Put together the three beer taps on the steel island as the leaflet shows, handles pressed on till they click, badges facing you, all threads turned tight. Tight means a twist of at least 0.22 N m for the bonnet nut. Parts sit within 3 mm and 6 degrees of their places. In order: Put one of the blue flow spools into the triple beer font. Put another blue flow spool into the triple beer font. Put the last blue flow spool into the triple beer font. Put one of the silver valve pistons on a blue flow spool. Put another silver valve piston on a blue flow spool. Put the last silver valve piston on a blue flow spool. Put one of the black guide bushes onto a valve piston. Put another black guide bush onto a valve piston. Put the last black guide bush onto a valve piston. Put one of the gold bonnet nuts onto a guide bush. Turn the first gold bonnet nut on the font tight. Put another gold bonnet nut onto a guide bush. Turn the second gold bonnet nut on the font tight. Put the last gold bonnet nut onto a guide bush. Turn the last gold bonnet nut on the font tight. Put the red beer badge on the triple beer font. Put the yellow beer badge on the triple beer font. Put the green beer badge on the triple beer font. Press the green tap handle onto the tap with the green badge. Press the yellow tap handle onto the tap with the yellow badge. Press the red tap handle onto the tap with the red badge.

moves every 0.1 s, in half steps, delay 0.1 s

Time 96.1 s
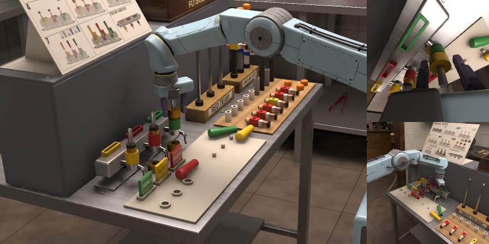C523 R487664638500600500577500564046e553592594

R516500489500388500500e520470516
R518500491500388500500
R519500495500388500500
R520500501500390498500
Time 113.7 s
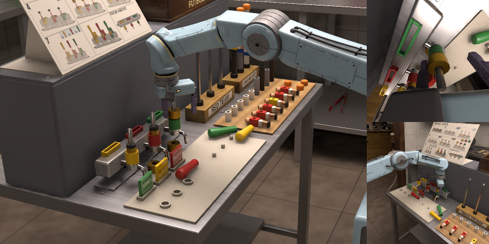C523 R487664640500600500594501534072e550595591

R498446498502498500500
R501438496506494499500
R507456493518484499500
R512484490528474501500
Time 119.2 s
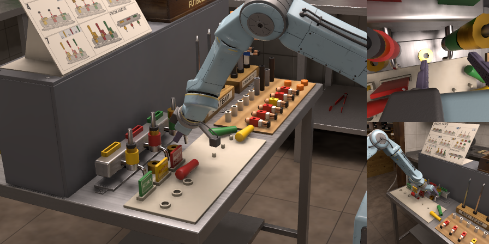C523 R493676625464580548538465586072e545574559

R503492496496502501470
R504488490492504501500
R502492490484510499500
R495504491476516500500
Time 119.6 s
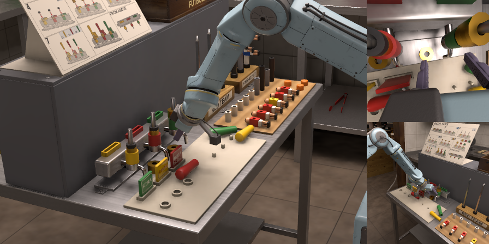C523 R493674624466583544541471586054e548570563

R491506494469520501500
R489508494467520500500
R489510494467520500500
R489514494470518499500
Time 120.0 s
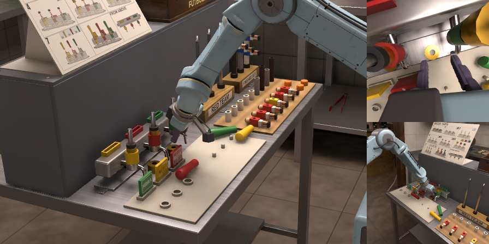C523 R491676622471591529554491583042e554570579

R490518498478512498500
R490520500486508500500
hold
R498504500
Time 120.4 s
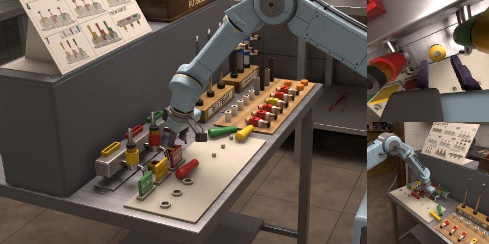C523 R489679622473594520560500580042e555575585

hold
hold
R500504502500504500500
R497508504500508500500
R493516507500514500500
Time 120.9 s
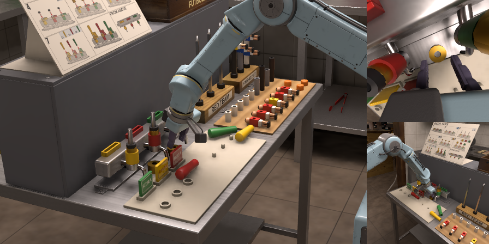C523 R489680622473594521561500579042e555575585

R492520509500518500500
R493524507500514500500
R493522507500510500500
R495522505
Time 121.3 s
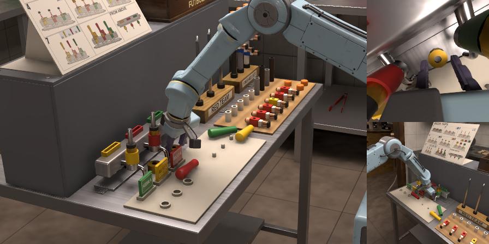C523 R487684624476594523569500572042e551581583

R495518503
R498510502
R500504502
hold
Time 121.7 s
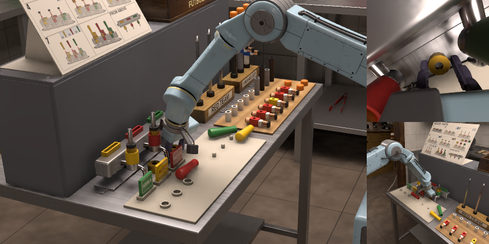C523 R486687625476594523570500571042e550583583

hold
R500500500500500500486
hold
hold
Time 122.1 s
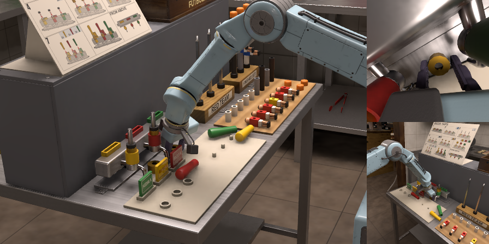C523 R486687625476594523570500571036e550583584

hold
hold
hold
R500500500500500500490
hold
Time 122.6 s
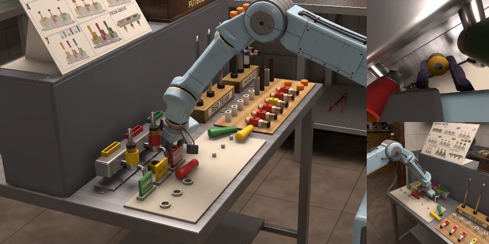C523 R486687625476594523570500571035e550583584

hold
hold
hold
hold
R500486500
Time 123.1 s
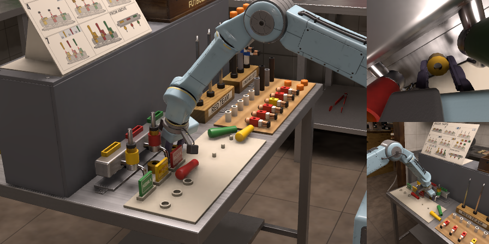C523 R486687625476594524570500571035e550583584

R502466500
R502438500
R500418500
R498402498
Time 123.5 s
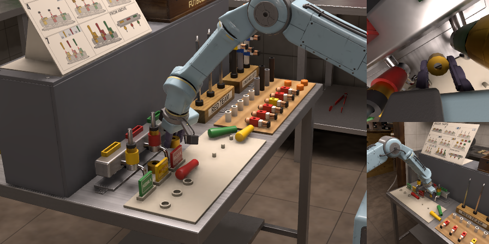C523 R486675625476594524570500571035e554575582

R497400495500498500500
R490402490500496500500
R483404481500494500500
R471410467500490500500
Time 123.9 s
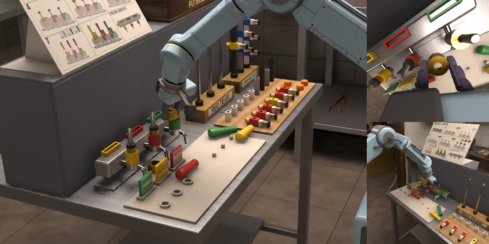C523 R485654623475594523569500573035e559564579

R463420457500486500500
R459442454500486500500
R462464459500488500500
R476496474500492500500
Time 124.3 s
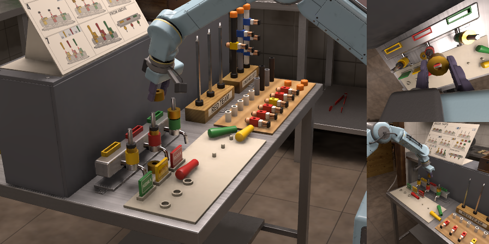C523 R476640613473594521561500579035e559560574

R490518490
R498518500
R500506500
hold
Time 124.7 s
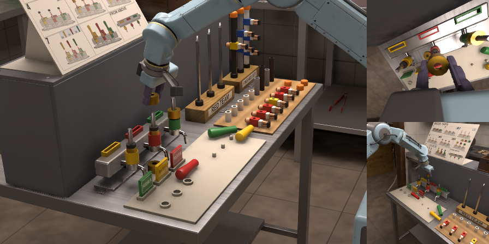C523 R475643612473594520560500580035e558562573

hold
R500512500
R500524500
R500536502
R500540502
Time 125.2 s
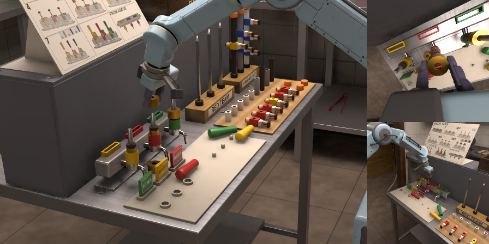C523 R475647612473594520560500580035e557564574

R500534502
R500528500
R500524500
R500522500
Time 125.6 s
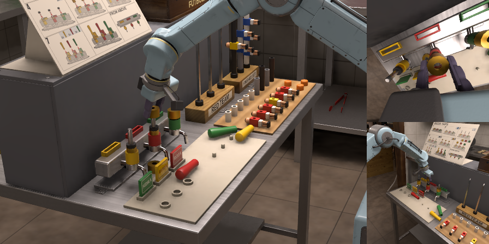C523 R475654612473594520560500580035e555567575

R500522500
R500520500
R500514500
hold
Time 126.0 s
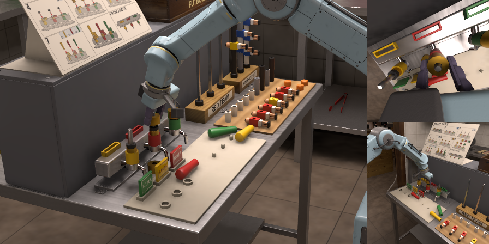C523 R475658612473594520560500580035e554569575

hold
hold
R500500498
R502504498
R500506500
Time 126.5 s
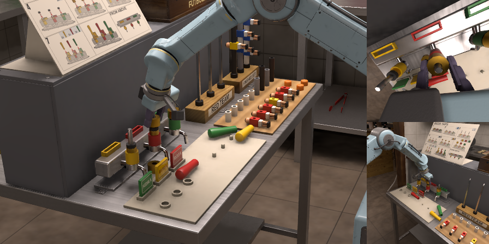C523 R475659612473594520560500580035e554569575

R500508502
R500508502
R500508498
R500510498
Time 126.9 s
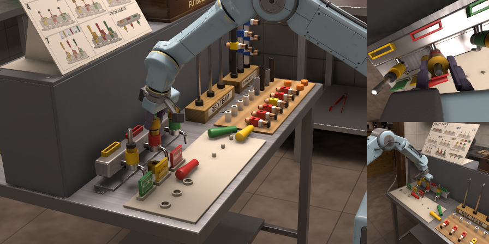C523 R475661612473594520560500580035e553570575

R498510500
R497508504
R500508502
R502510500
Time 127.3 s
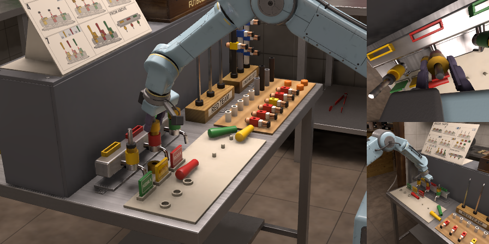C523 R475662612473594520560500580035e552571575

R502510500500498500500
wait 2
R500508500
R500504500
R500498500
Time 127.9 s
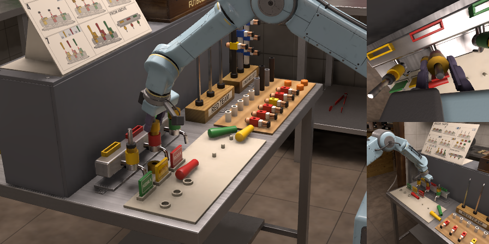C523 R475662612473594520559500581035e553571575

R500494500
R502494498
R502498498
R500504500
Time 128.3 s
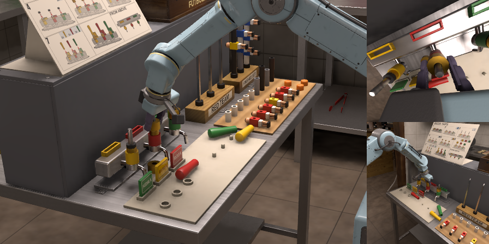C523 R475661612472594520559500580035e553570575

R500508502
R500508500
R500506500
R500500500
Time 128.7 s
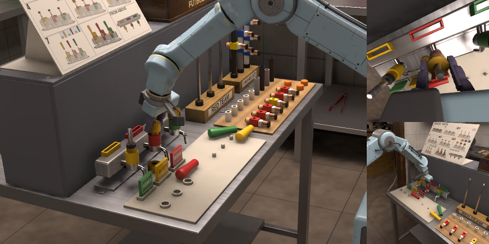C523 R475663612473594520559500580035e553571576

hold
hold
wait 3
R500498500500500500512
R500498500
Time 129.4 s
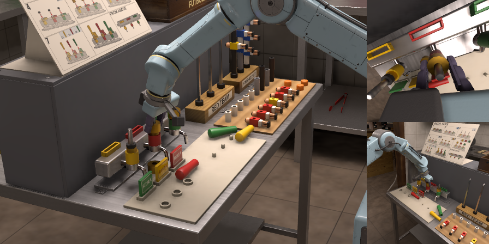C523 R475663612472594520559500580035e553571576

hold
hold
R500502500500498500500
R501502496501488496500
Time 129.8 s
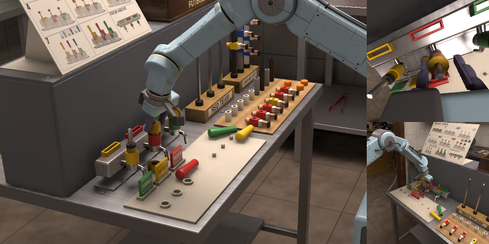C523 R475663612472594520559500581047e553571576

R503500492497474491500
R508500491495450483500
R511502494492432478500
R515502496492422474500
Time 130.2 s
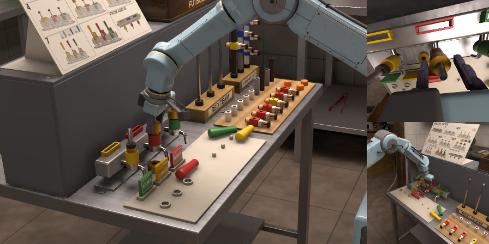C523 R476663611478597508528498596047e555573583

R516500499497418471500
R516500499501416474500
R516502501504414478500
R515500507505406483500
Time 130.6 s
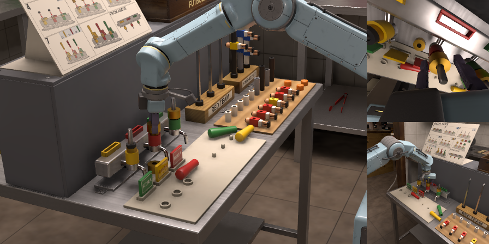C523 R480663611495600500466499594047e554580588

R515500509502402488500e506516521
R512500512501398496500
R509500518500398500500
R504500513500408500500
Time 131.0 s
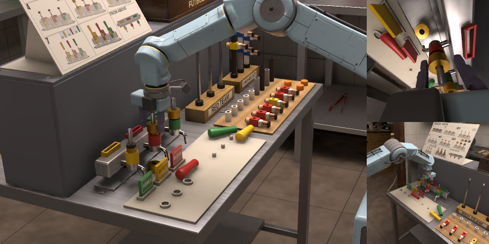C523 R483663613500600500411500545047e556582593

R500502510500434500500
R501500508500458500500
R501500504500480500500
hold
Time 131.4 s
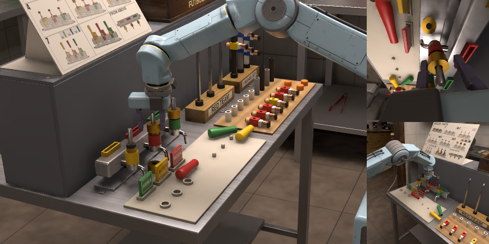C523 R483663615500600500401500512047e557584595

hold
R500500500500500500479
hold
R498500500
hold
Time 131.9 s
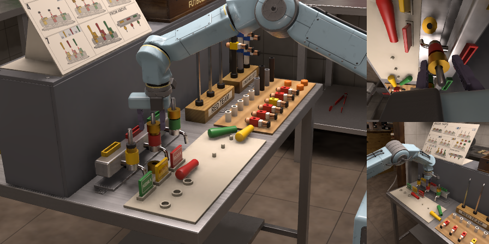C523 R483663615500600500401500511037e557584595

hold
hold
hold
hold
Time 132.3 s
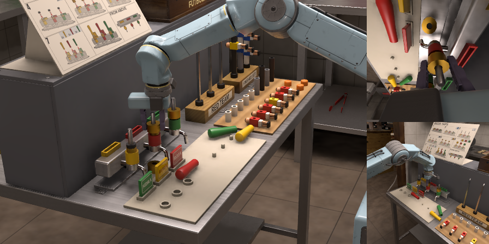C523 R483663615500600500401500511036e557584595

R500500500500502500500
R499500496500530500500
R496500489500570500500
R494500487500594500500
R490500488500600500500
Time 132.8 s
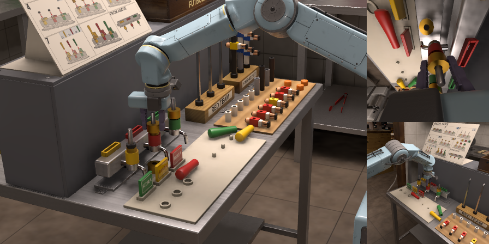C523 R482663613500600500411500545036e555583592

R488500490500602500500
R485500491502604502500
R483500493502604502500
R482500497502604502500
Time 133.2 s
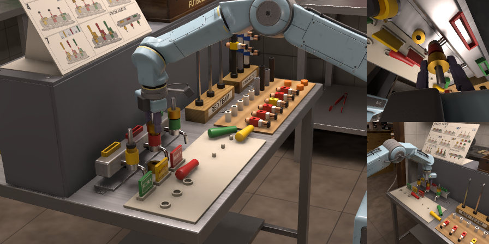C523 R480663611500600500467500594036e552583587

R482500501502604502500
R481500503502606502500
R483500507502604500500e486522487
R484500509502604500500
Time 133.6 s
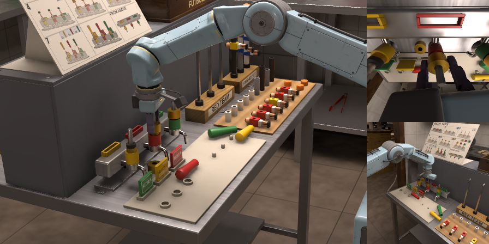C523 R477663611500600499543500590036e548587583

R488500512502604500500
R490500512502602500500
R491500515502604500500
R495500515502604500500
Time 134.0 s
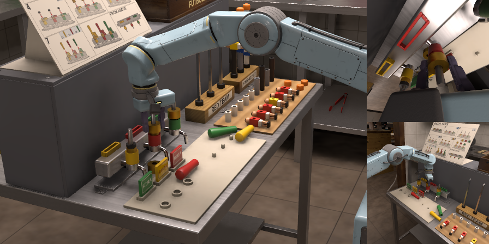C523 R474663614500600499594500534036e545592581

R497500516502604500500
R501500516502604500500
R504500515502604500500
R508500514502604500500
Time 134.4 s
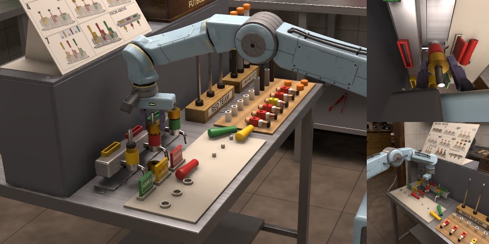C523 R474663617500600499591500457036e544594580

R507500509502578500500
R501500504502534500500
hold
R498500500
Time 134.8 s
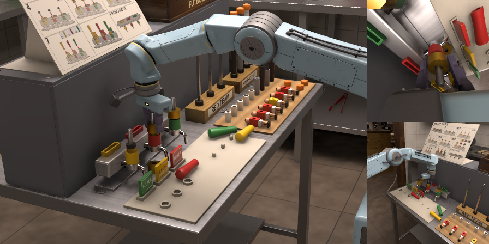C523 R476663619500600500563499423036e544594579

hold
R498500500502500500510
hold
R496498501
hold
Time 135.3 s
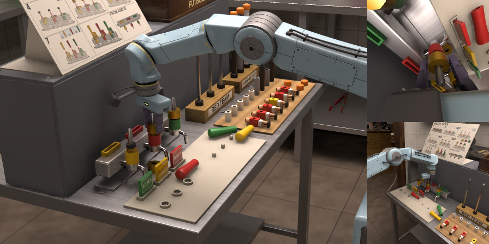C523 R475663619500600500563500422046e544594579

hold
R498500498500472500500
R491500492498430500500
R490500488498400500500
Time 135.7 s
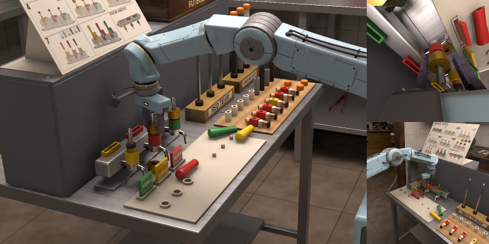C523 R475663619500600500574500433046e544594580

R493502484500392500500
R495498481500390500500
R499500480500390498500
R505502483500390498500
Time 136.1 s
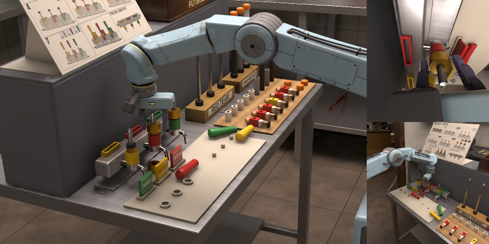C523 R473663615500600500600500508046e545593580

R509500483500388500500
R513498484500386500500
R515500486500388498500e519474518
R516500491500388498500
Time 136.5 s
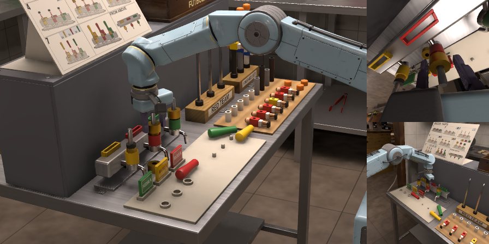C523 R475663612500600500561500579046e548587582

R519500495500388500500
R521500498498388500500
R520500501498390498500
R519502509500390500500
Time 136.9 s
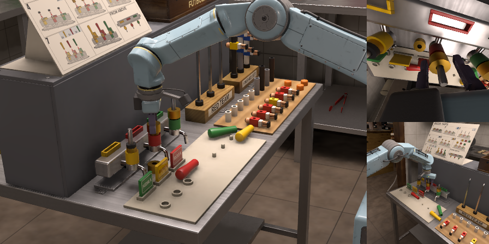C523 R479663610500600500482500598046e552583587

R516500511500392500500
R514500513500396500500e521502532
R512502514500398498500e518508534
R509500516500400500500
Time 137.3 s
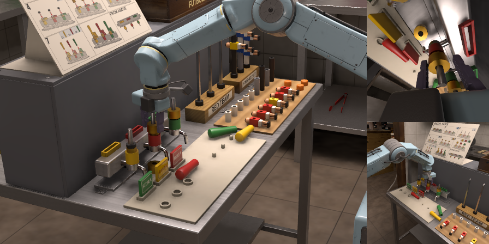C523 R482663613500600500416500555046e556583594

R503500517498400500500
R499502516498406498500
R498502512500440500500
R499498504
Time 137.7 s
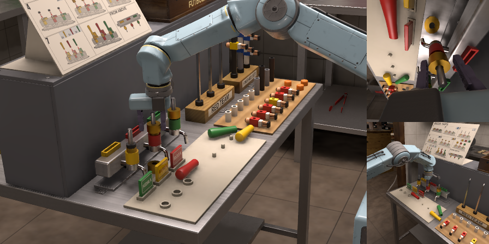C523 R483663616500600500401500488046e558585597

R502498500500496500500
hold
hold
R498500500500502500480
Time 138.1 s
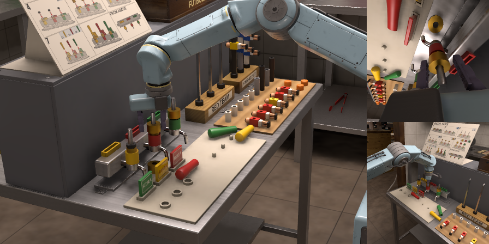C523 R483663616500600500401500483046e558585597

R496500499
hold
R498500498500508500500
R499500492500546500500e486486473
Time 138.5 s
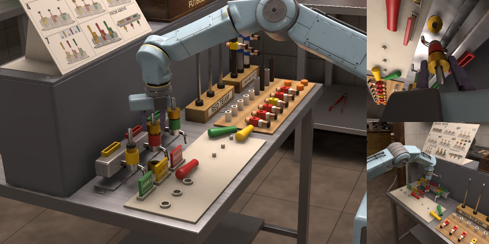C523 R483663616500600500401500485037e557586597

R498500486500586500500e476474449
R495500485500604500500e476480449
R491500484502606500500e482490462
R488500488502604500500e485498471
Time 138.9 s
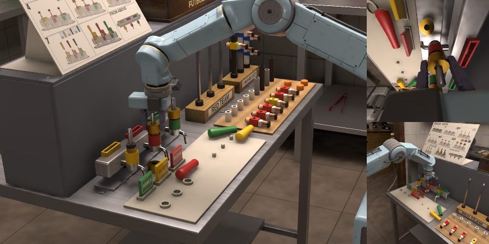C523 R482663614500600500411501546036e553582587

R486500489502606502500
R483498493502608502500
R481498495502610502500
R480498499502610502500
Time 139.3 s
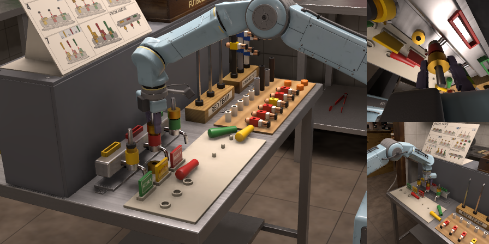C523 R480663611501600499472501596036e549583582

R479498502502610502500
R481498507502612500500
R482498509502610500500
R483498513504612501500
